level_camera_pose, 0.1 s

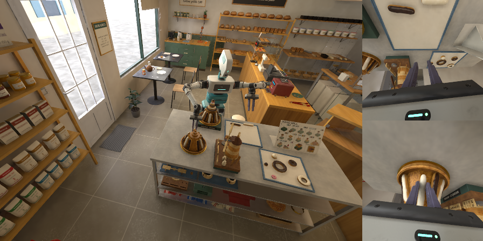R 196 1108 1171, -8 78 -62, 99 0 -12, 23. L 789 903 1311, -3 78 -63, 100 0 -4, 31. Base. Camera 1202, 3 64 77, 100 -5 0
R549777543492578438599500488023 L697726578497578437600500496031 B500500500

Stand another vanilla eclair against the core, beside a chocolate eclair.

R550781543490578438599504489019
